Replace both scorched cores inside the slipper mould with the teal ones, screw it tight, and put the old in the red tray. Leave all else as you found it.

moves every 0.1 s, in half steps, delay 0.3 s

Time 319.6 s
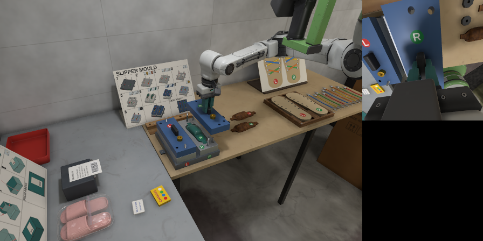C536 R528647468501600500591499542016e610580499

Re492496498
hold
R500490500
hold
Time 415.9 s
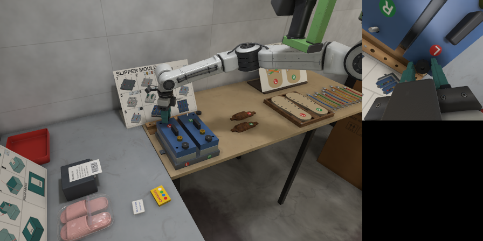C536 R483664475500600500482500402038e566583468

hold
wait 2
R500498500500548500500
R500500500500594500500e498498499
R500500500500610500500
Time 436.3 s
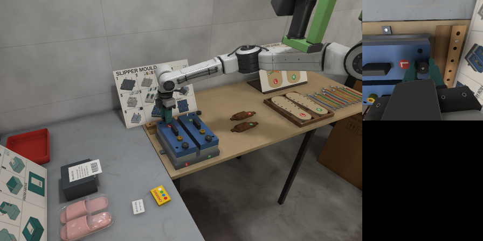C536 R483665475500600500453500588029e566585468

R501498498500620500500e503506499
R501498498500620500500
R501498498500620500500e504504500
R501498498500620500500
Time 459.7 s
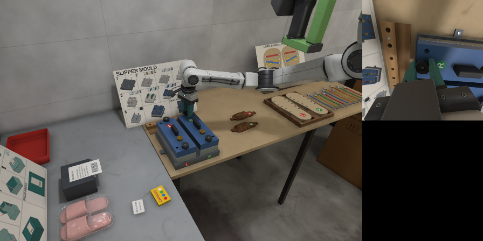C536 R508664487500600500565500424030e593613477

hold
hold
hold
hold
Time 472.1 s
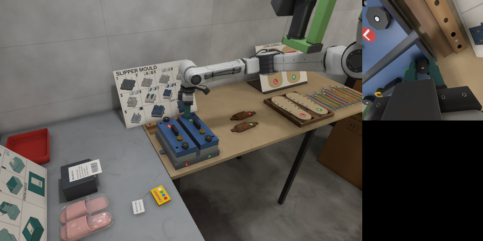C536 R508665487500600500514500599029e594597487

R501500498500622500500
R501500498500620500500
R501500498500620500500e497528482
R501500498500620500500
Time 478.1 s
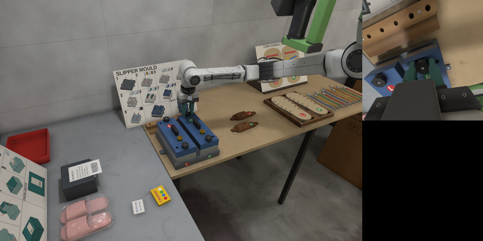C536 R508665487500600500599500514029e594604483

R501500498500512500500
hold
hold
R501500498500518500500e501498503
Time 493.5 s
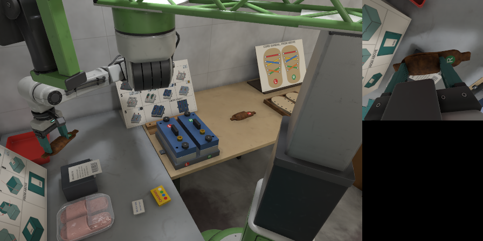C536 R384650414500600500537500593071e447598472

R434496568500474500500
R420496580500468500500
R408498585502466501500e464462497
R402498579502464501500e451462489
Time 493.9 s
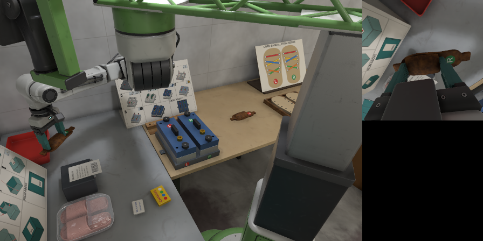C536 R378650420500600500528500596071e446596472

R392500561502464501500e434468475
R383504540502464501500e416476457
R380516510502464501500e404486438
R384532487501464503500e403498424
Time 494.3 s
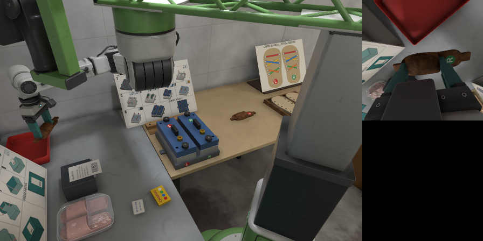C536 R358650438500600500503500600071e439589472

R399558475501464503500e409512414
R418578477502466501500e424524408
R449582484502472501500e449532425
R476568493502478501500e474528450
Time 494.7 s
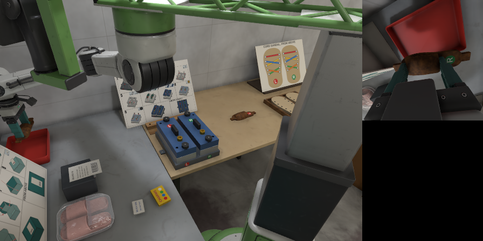C536 R333656440500600499476501597071e419586459

R494540499e491518476
Re501508494
hold
hold
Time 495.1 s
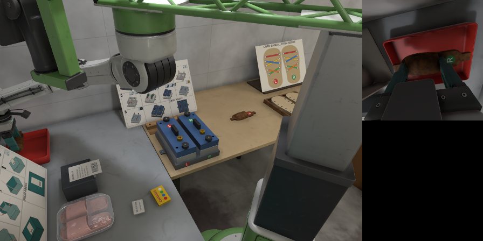C536 R323672437501600500458500591071e407591443

R501498498
R501508498e501506503
R500524500e501524503
R500538500e501540503
R500544500e502546501
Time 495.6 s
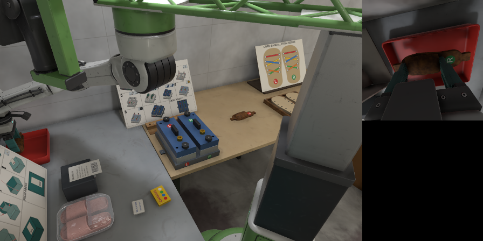C536 R323673437500600500458500591071e407593442

R500542500e502544501
R500530500e501532503
R500512500e503518499
Re501502498
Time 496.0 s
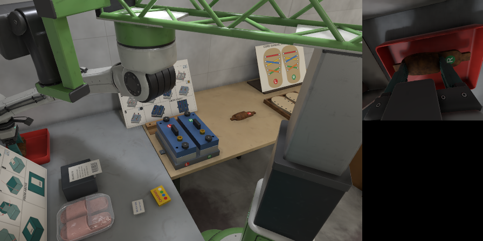C536 R323680437500600500458500591071e406600443

hold
hold
hold
R501502498499498502500
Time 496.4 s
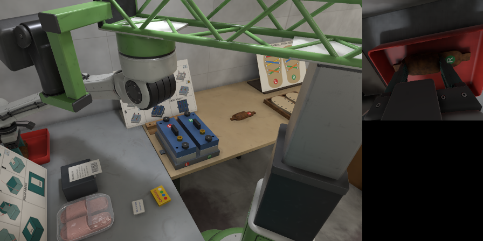C536 R323685437500600500458500591071e406605442

R501506498
R501506498
R500504500500500500512
R500502500
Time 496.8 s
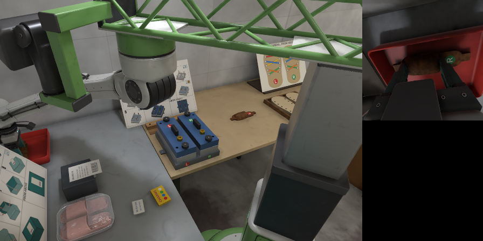C536 R323685437500600500457500590071e407605443

hold
hold
hold
hold
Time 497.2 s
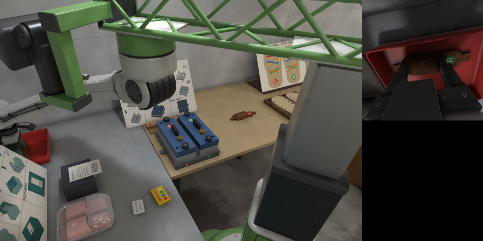C536 R323686437500600500457500590071e407605442

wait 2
R500476500
R502452501
R510434506500504500500
R524428510500510500500e526466550
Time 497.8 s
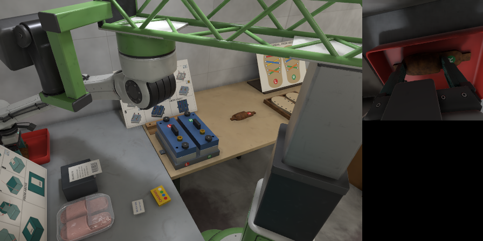C536 R323686437500600500457500590083e407605442

R557428525500514500500e556468578
R591436538500518500500e581474595
R611450547500522500500
R618464549499522497500
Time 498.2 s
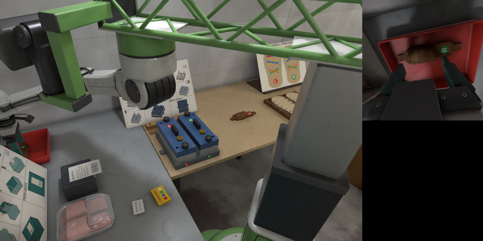C536 R326674438499600500460500592083e410600450

R621476551499520497500
R623484552498520499500e618500560
R624490553498522499500
R626492554499522497500
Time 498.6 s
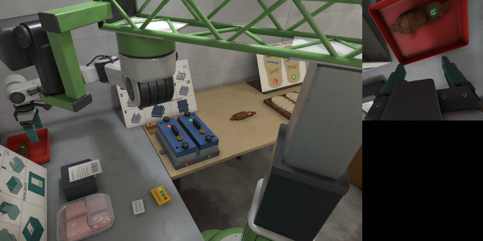C536 R348663447499600501474499597083e431597469

R625496551499520497500
R625498551498520499500e632500520
R625500551498522499500e631496510
R625498551499522497500
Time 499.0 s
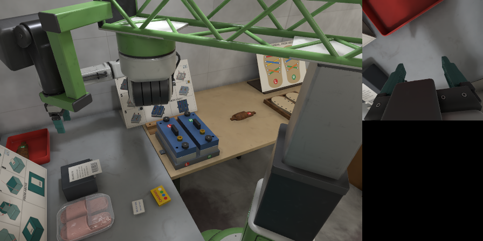C536 R374660457499600500489499599083e458597480

R625500548499520497500
R625500548500520500500
R626500547500522500500
R627502545499522497500e622486463
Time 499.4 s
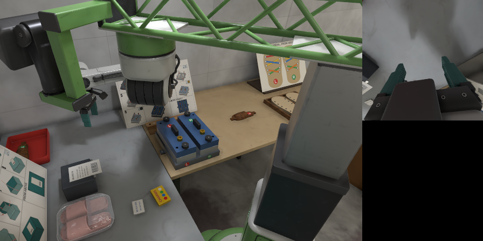C536 R401659468499600500505500600083e486597482

R626500547499520497500e617482455
R625500544500520500500e614484445
R626500542500522500500
R627500541499522497500
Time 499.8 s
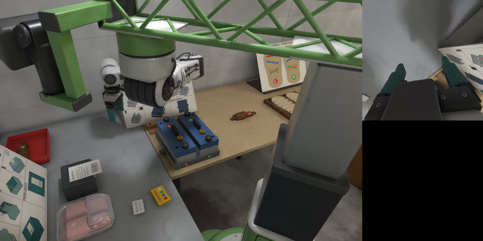C536 R428659478499600500521500598083e514596475

R627500541499520497500
R625500539500520500500
R626498538500520500500
R628498539501522498500e561480432
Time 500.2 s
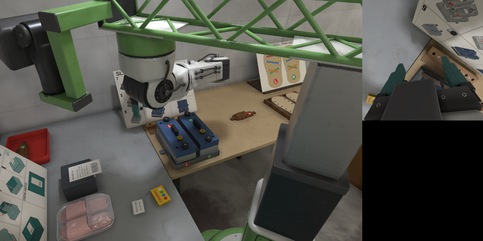C536 R455659487499600500536500593083e538593461

R627500536501522498500e552480436
R628500534500520500500e543484439
R628498534500520500500e534488446
R628500534500522500500e529488452
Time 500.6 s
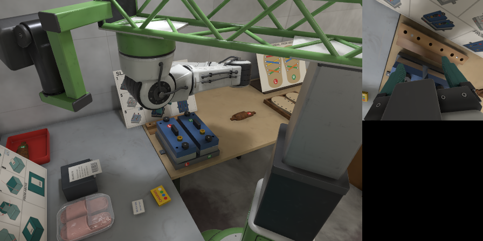C536 R483659495499600500550500587083e553590445

R628500534501522498500
R628500532501520498500
R628502532500520500500
R628504532500522500500
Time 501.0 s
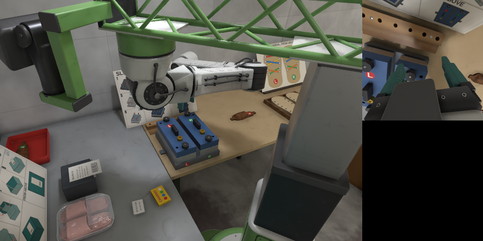C536 R511659502499600500563501578083e561587433

R628508532501520498500e503496495
R629512530501520498500e499498506
R629514533501522498500e493504517
R625520532500522500500e484512530
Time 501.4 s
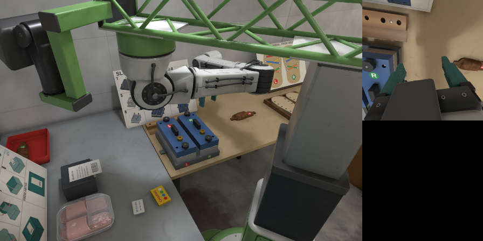C536 R539660509499600500574501567083e564587427

R619530531501520498500e478518538
R609542528501518498500
R581552520501516498500
R550554513501514498500
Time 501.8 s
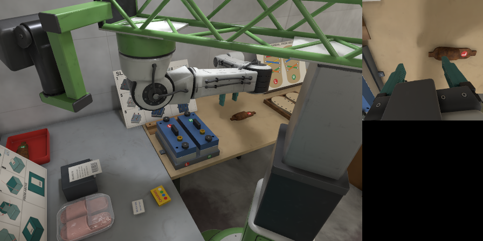C536 R567663515499600500584501555083e562588431

R522538506
hold
hold
hold
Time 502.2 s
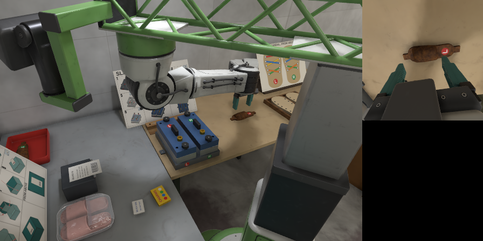C536 R585673519499600500590501544083e555594441

hold
R500500500
R500508500
R500522500
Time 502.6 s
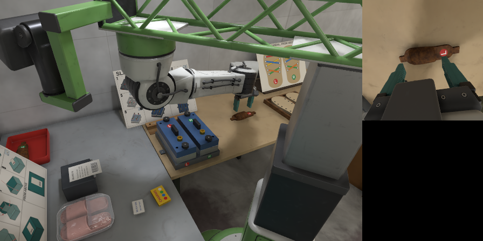C536 R586675519500600501590500543083e554595441

R498534499
R498540499
R498540499
R500536500498500499500
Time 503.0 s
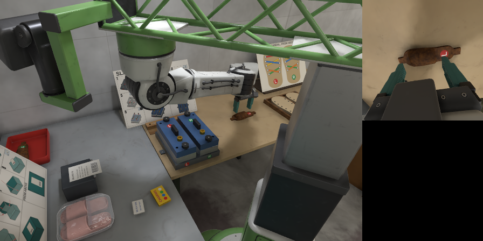C536 R586678519500600501590500543083e554597442

R501524498
R500512500
hold
hold
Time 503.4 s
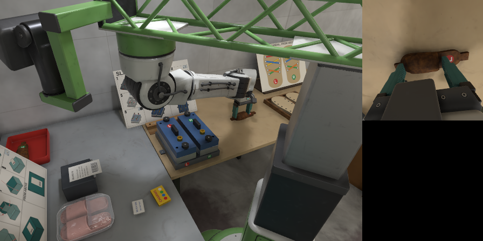C536 R586687519500600500590500543083e550602445

R500498500500500500478
hold
hold
R500500500
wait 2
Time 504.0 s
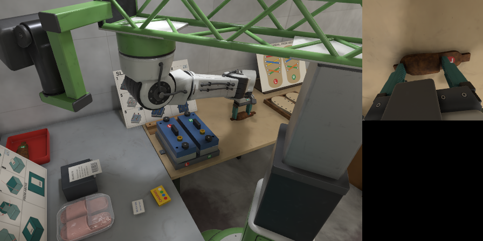C536 R586687519500600500590500543083e549602446

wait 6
R497500501
hold
hold
hold
R498470499500498500500e518476490
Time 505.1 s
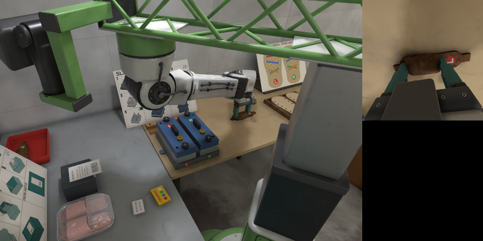C536 R586687519500600500590500543071e549603446

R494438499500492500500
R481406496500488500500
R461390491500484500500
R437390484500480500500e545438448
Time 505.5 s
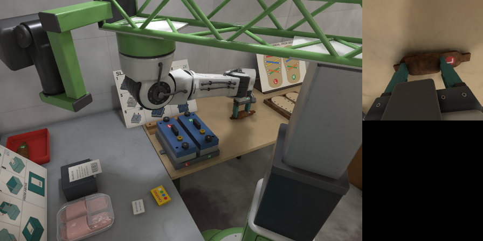C536 R585684519500600500590500544071e550601445

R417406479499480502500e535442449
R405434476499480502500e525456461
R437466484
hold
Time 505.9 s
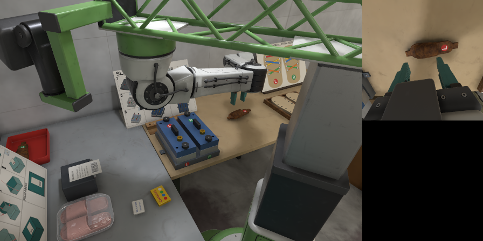C536 R575662517501600500583499556061e560589434

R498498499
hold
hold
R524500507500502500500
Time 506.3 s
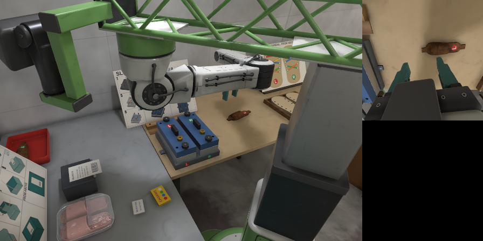C536 R565655514501600500579500561061e563583429

R546502516500504500522
R558510520500506500500
R558526520500508500500
R546558516500508500500
R532584509500508500500e476544525
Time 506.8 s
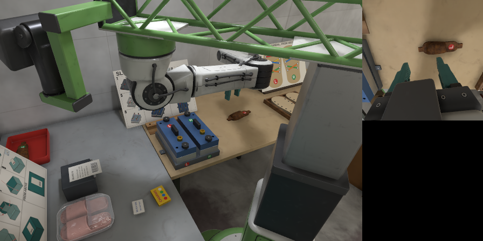C536 R569655516500600500580500560061e563583431

R516582505501508498500e480544518
R506562501501506498500e486532512
R500536500
hold
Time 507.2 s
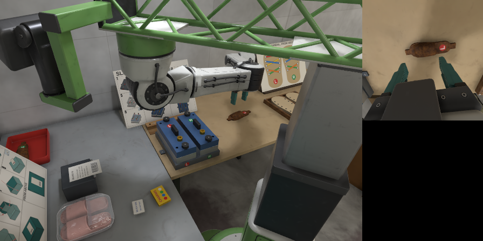C536 R579667519499600499583501555076e558590438

hold
hold
hold
hold
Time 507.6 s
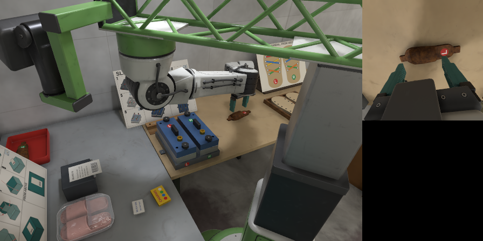C536 R580675519500600500585500553083e556595440

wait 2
R502514501
R502532501500502500500
R500542500
R500540500
R502536501
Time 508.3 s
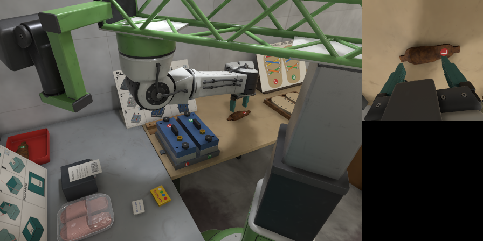C536 R580676519500600500585500553083e556595440

R500530500
R498518499
hold
hold
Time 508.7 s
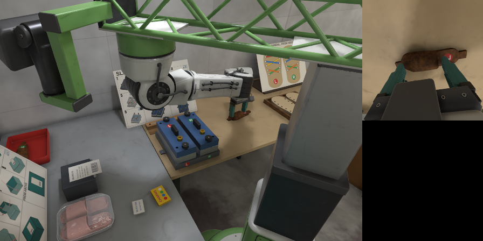C536 R580685519500600500585500552083e552601442

R500500500502500501478
hold
R500498500500500500500
hold
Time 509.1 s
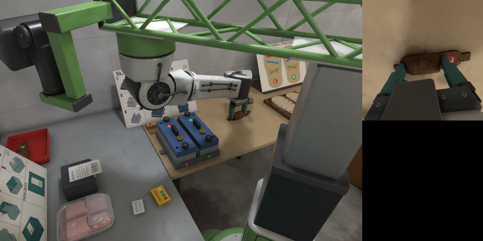C536 R580687519500600500585500552083e552602442

hold
R500500500
hold
hold
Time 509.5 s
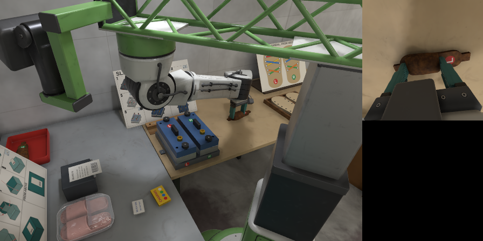C536 R580687519500600500585500552071e552602442

R500476500
R498450499500498500500
R494422499500492500500e528452480
R481404496500488500500e534438474
R457396491500484500500
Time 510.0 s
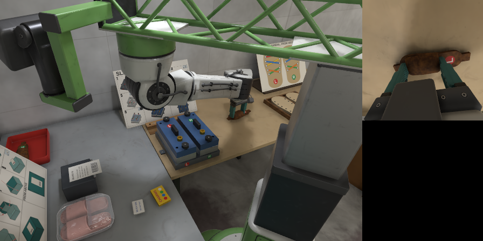C536 R580686519500600500585500552071e552601442

R432400481500482500500
R409414476500480500500
R395430473499480502500e520456470
R385448471499482502500e513466478
